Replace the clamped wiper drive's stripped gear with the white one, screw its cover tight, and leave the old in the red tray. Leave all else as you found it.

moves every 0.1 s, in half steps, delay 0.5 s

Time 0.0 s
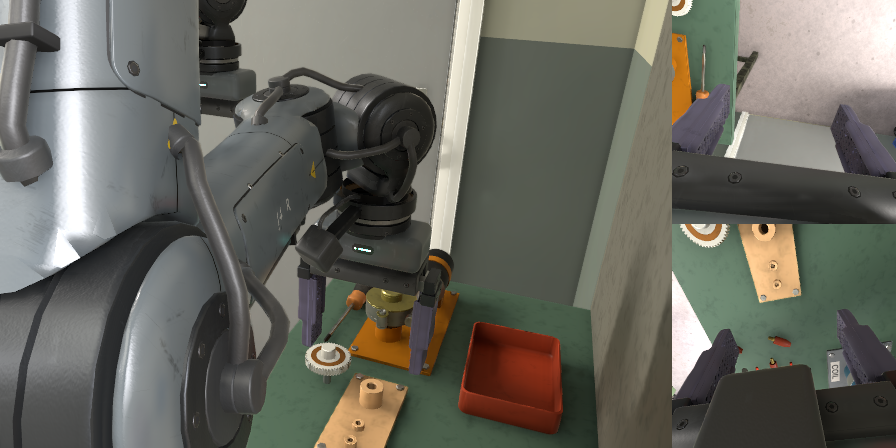C523 R515580368500600500594500465094e486528290 L469559428500600500406500535094e392533392

hold
R500496500 L500496500
R500486500e500486500 L500486500e500486500
R500472500e497470500 L500470500e500470500
R500460500e500460500 L500458500e500460500
R500450500e510456496 L500450500e501458501
R500450500e508456497 L500452500e503458503
R500458500e500460500 L500458500e500458500
R500462500e497460500 L500462500e500460500
R500460500e501460499 L500460500e500460500
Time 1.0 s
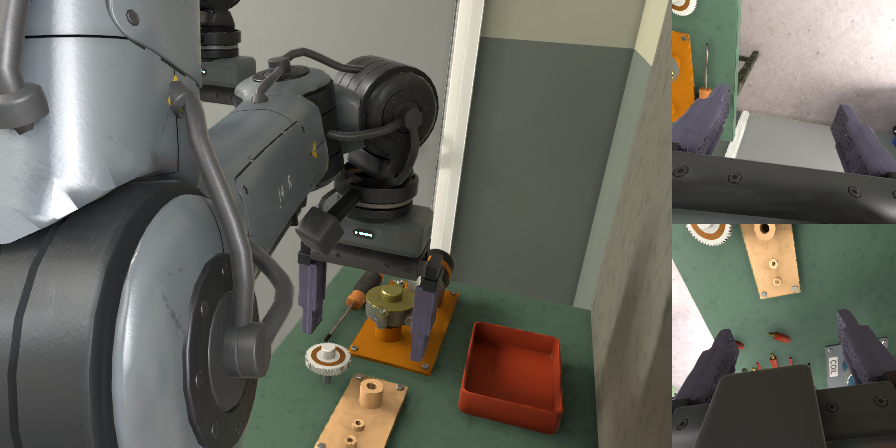C523 R515575368500600500594500465094e487525290 L469554428500600500406500535094e392529392

R500460500e501460499 L501460499e500460500
R500462500e499460501 L500462500e500460500
R500460500e499460501 L500462500e500460500
R500460500e500460500 L500460500e500460500
R500462500e499460501 L500462500e500460500
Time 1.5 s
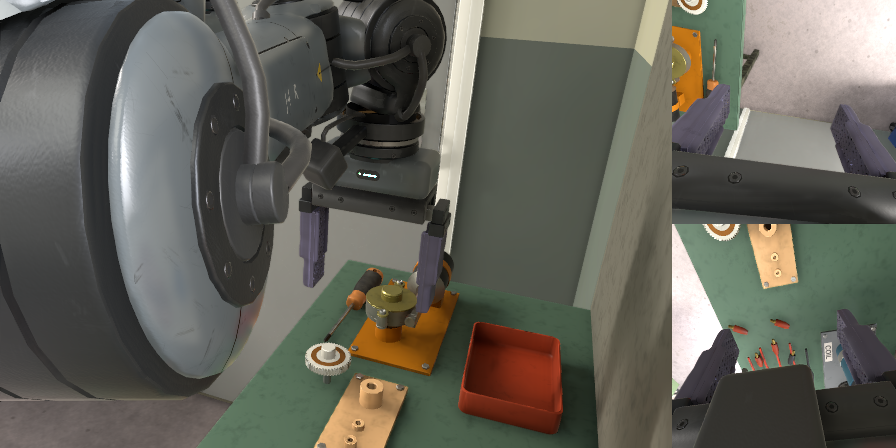C523 R515561368500600500594500465094e488510289 L469540428500600500406500535094e392516393

R500468500e492462503 L500468500e497460497
R500480500e486472506 L500482500e497470497
L500494500e499488499
hold
L500498500
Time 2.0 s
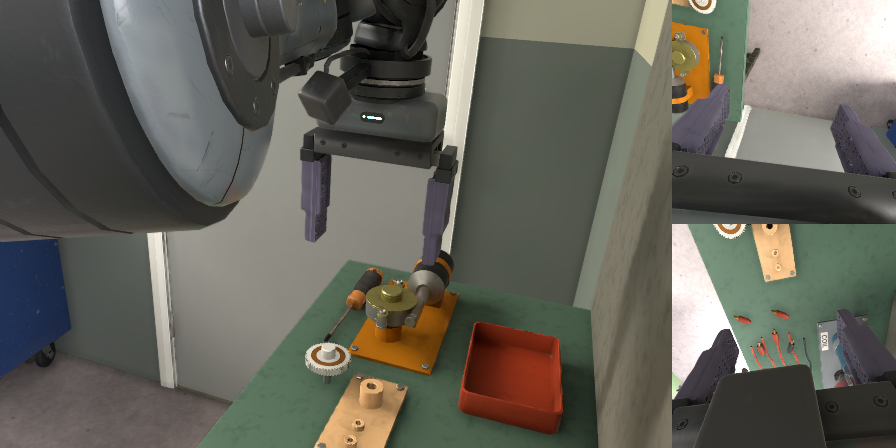C523 R515550368500600500594500465094e488499289 L470529428500600500406500535094e392504393

hold
hold
hold
Le496496513
Le493496524
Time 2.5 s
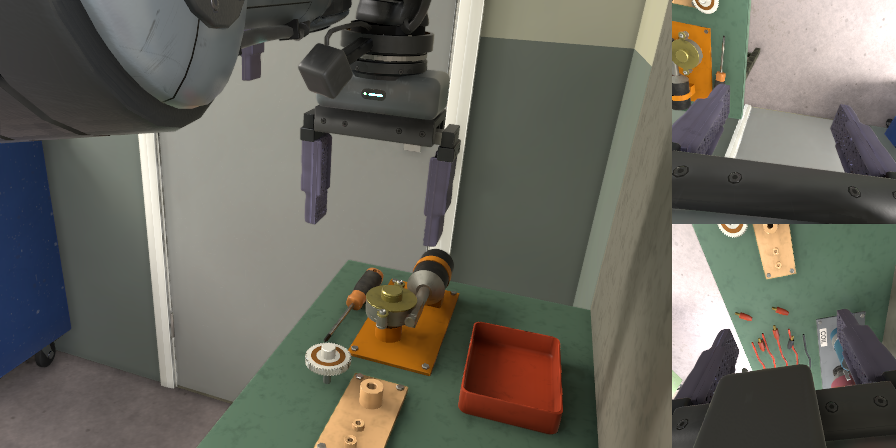C523 R515548368500600500594500465094e486496290 L470527428500600500406500535094e392501392

Le495496525
Le496494524
hold
hold
hold
hold
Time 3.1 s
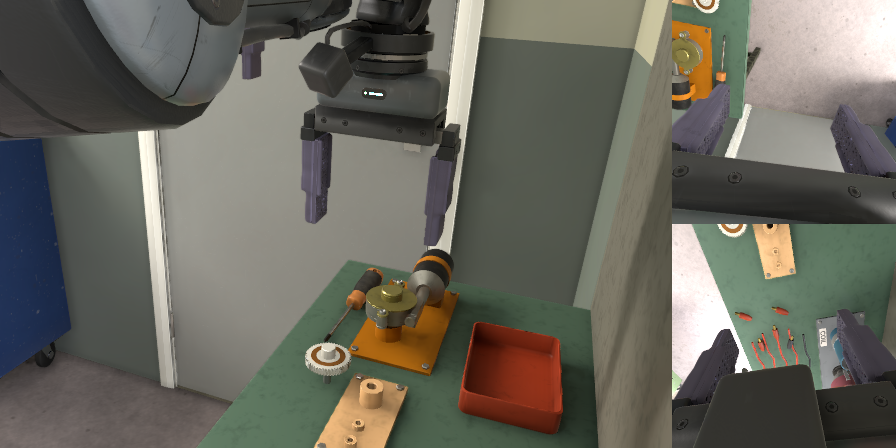C523 R515548368500600500594500465094e486496290 L469527428500600500406500535094e391500396

hold
B501502496
B504505489
B506507482
B508510476
B510512469
B512515463
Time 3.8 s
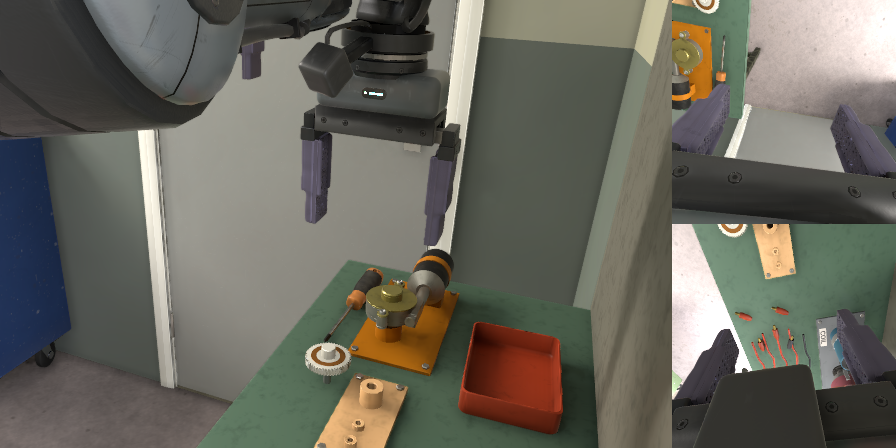C523 R515548368500600500594500465094e486496290 L470527428500600500406500535094e390499398

B514517458
B516519452
B518521446
B520524441
B521525437
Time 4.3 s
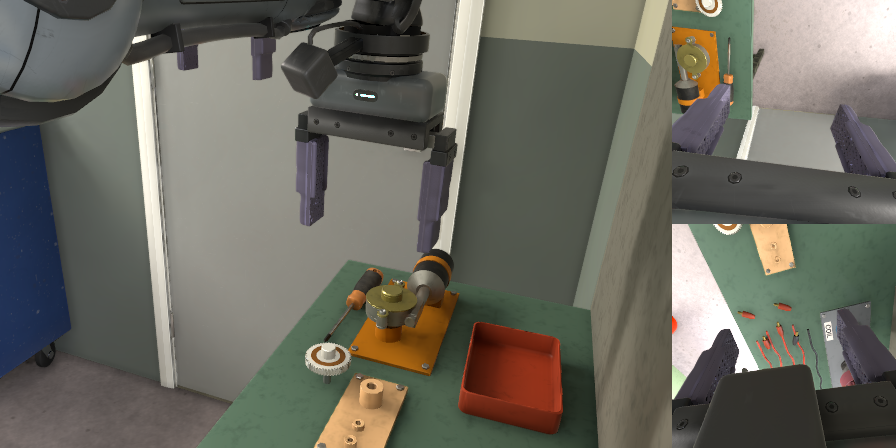C523 R513548365500600500590500457094e479496290 L474527429500600500410500543094e392499405

B523526433
B524528429
B525529426
B527530424
B528531421
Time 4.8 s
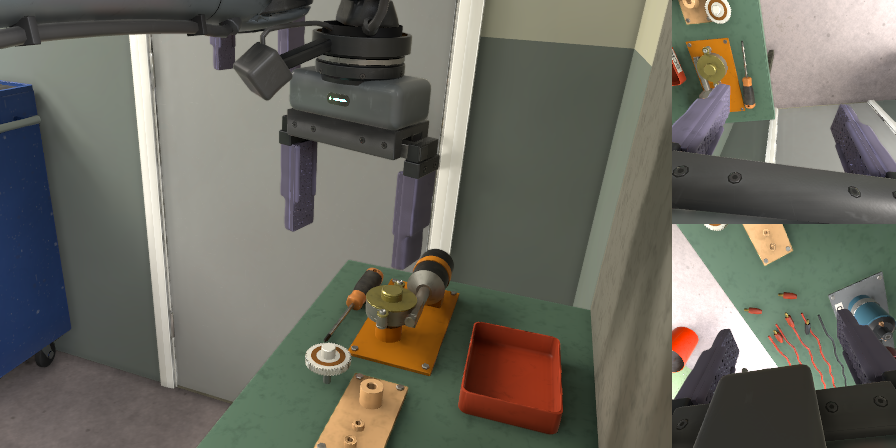C523 R508548359500600500578500437094e456496294 L484527430500600500422500563094e400499426

B528532419
B528532418
B528532418
B529532418
B529532419
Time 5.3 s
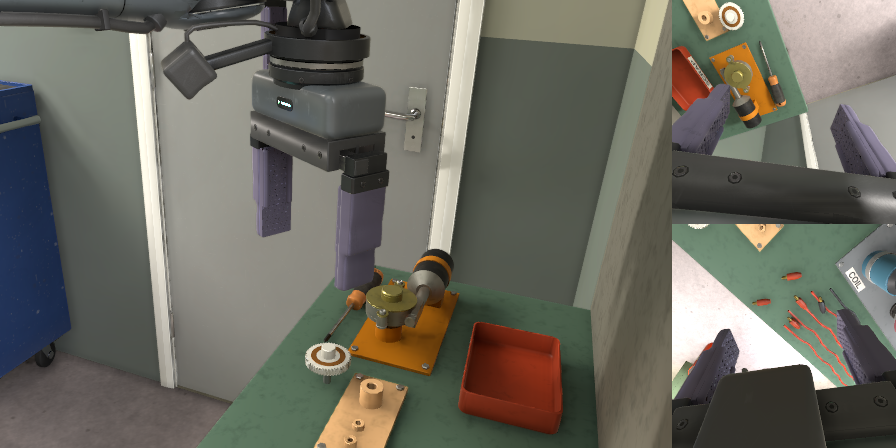C523 R501548353500600500559500419094e437496302 L496527428500600500441500581094e412499444

B528531419
B527530421
B526530423
B526529425
B525528428
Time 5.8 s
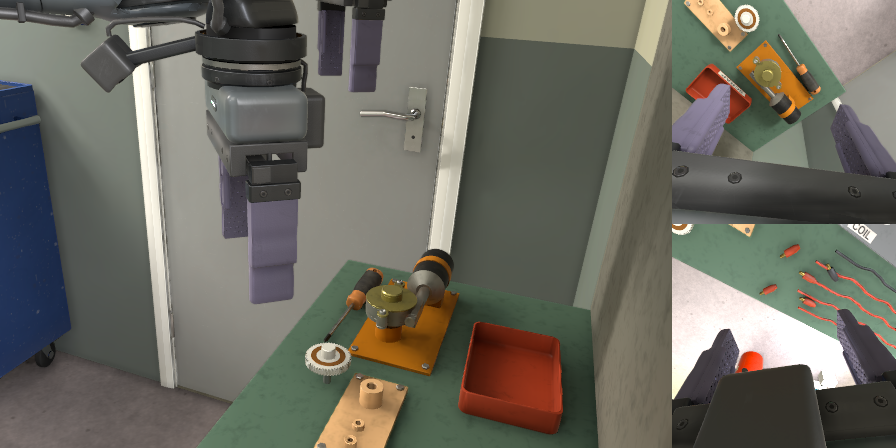C523 R491548349500600500531500405094e414496321 L510527422500600500469500595094e435499464

B523527432
B521525437
B520523441
B519522445
B517520450
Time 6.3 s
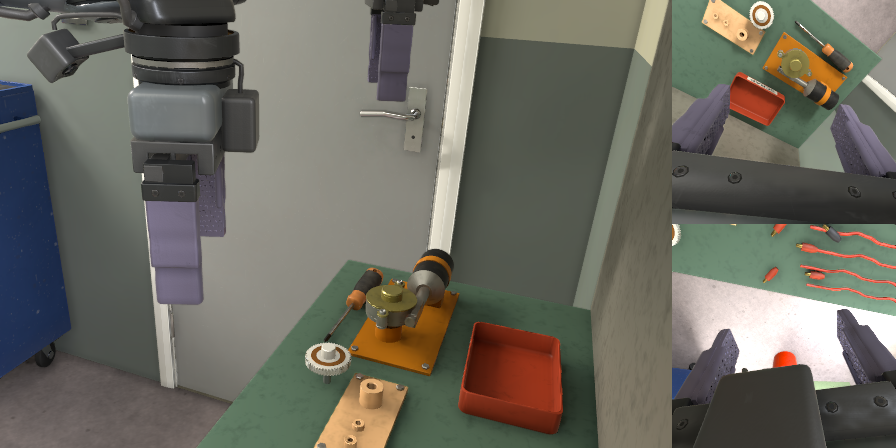C523 R480548348500600500501500400094e398496345 L520527412500600500499500600094e461499475

B514518456
B512515462
B510513469
B508510475
B506508481
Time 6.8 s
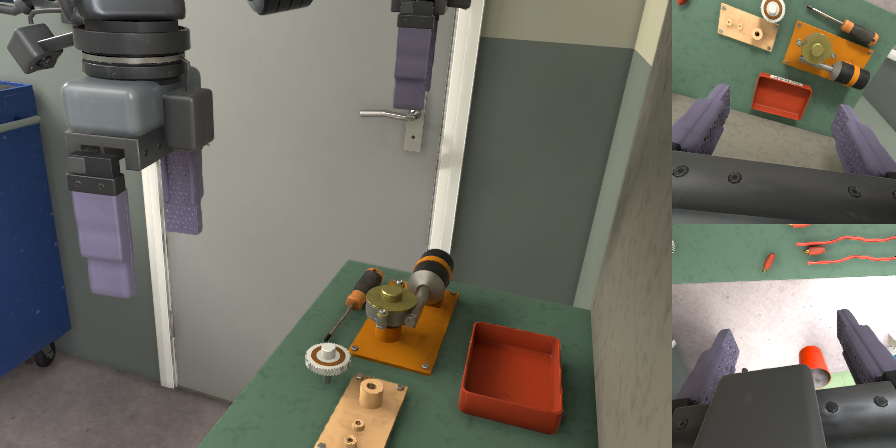C523 R473548350500600500478500403094e392496367 L526527403500600500522500597094e484499477

B504505487
hold
hold
hold
hold
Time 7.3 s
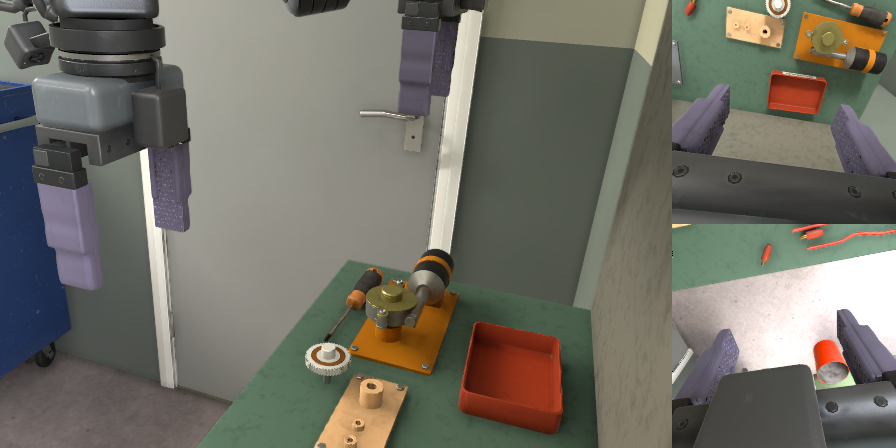C523 R468548352500600500465500406094e390496379 L528527397500600500535500594094e497499476

R504504510500496500460 L500510508
R510508521500488500460 L502522521500502500500
R521514539500478500460 L502540541500506500500
R531518555500472500500 L502556555500508500500
R535520564500468500500 L503568566500508500500
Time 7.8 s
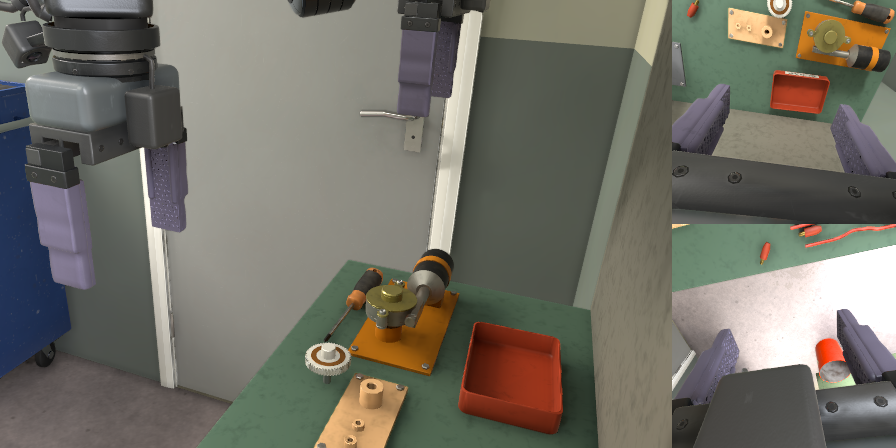C523 R468548352500600500464500407094e390496381 L528527396500600500536500593094e499499476

R537520566501464499460 L503572572499510499500
R535522567501464499466 L503572578499516499500
R537524569501464499500 L503568581499520499500
R538522567500464500500 L504556576499526499500
R538522567500464500500 L504542573499534499500
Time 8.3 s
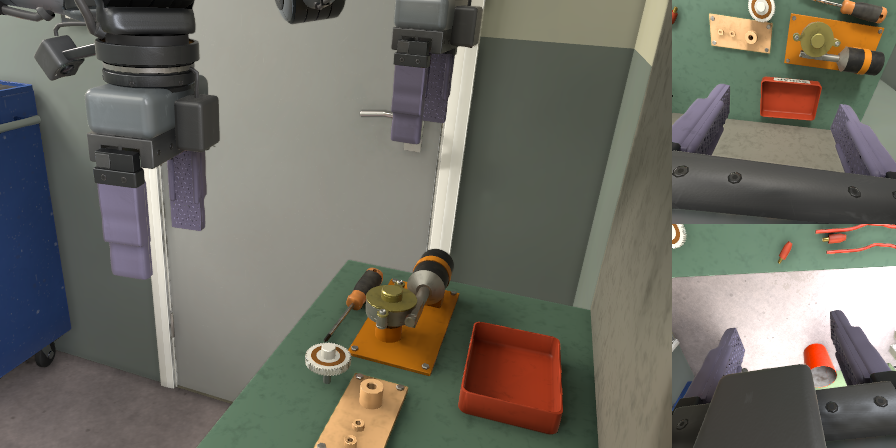C523 R474552364499600500485500401068e391496379 L529539408500600500541500591094e493504488

R537522566501464499500 L505526564497536497500
R535522570501464499500 L502514555497536497500
R538522570500464500500 L502508549499536499500
R538522567500464500500 L504504545499536499500
R537522569501464499500 L504502545497536497500
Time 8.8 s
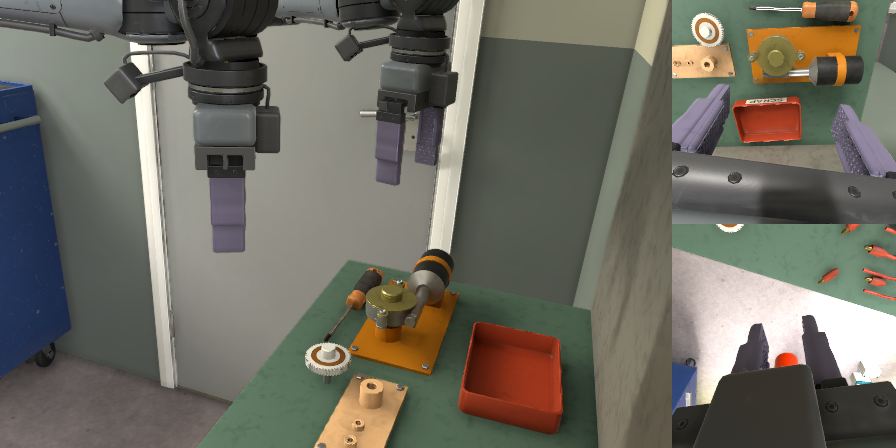C523 R483558380499600499517499401034e396498375 L530555428500600498558501582094e481506501

R535522567503464500500 L501504545499536499500
R535522567501464501500 L501504545499536499500
R538520567500464500500 L504504545497536497500
R535522567501464499500 L501504545499536499500
R535524567501464499500 L501504545497536500500
